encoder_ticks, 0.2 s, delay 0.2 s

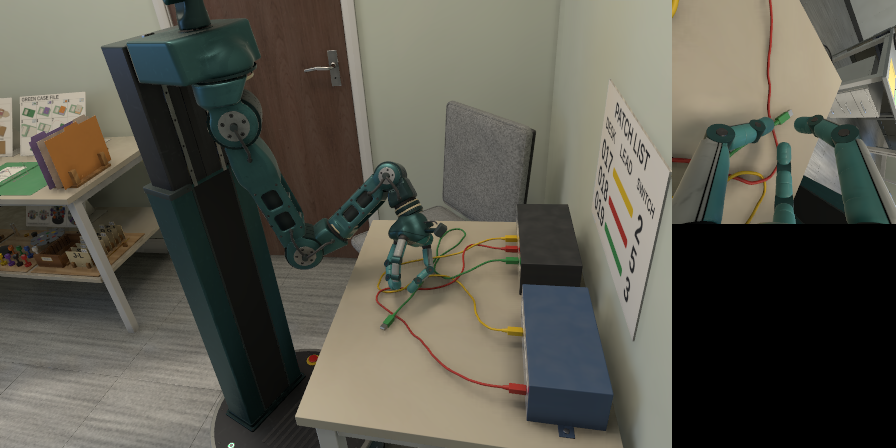R joints -44 8 122 -38 -105 153, 386 86 74, 13 -70 -70, -80 -49 34, 29, tips 0 -23 152, 20 11 152, -20 11 152. Torso joints 569. Base. Camera 868 -619 744, -58 64 -50, 79 60 -14
1544,2138,3433,1620,852,3784,29,0,-23,152,20,11,152,-20,11,152,569,0,0,2048

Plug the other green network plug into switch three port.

1569,2168,3379,1599,822,3855,29,0,-22,152,19,12,153,-20,12,152,569,0,0,2048
